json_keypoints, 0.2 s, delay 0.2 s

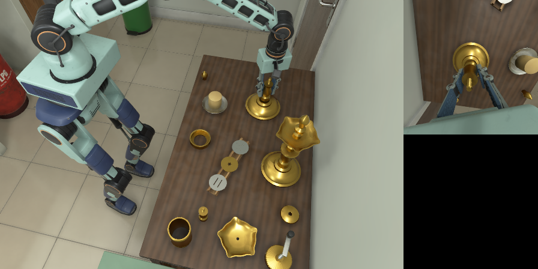R 645 243 97, 1 2 -100, -85 -53 -2, 36. Base. Camera 675 -526 932, -19 51 -84, 94 34 -1
{"arm": {"points": [643.9, 240.5, 216.7, 669.1, 257.3, 97.3, 621.9, 227.9, 96.2]}, "base": [0.0, 0.0, 0.000]}

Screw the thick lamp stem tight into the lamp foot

{"arm": {"points": [644.8, 235.4, 214.6, 671.1, 229.3, 95.0, 622.0, 242.1, 94.3]}, "base": [-0.1, 0.0, 0.000]}
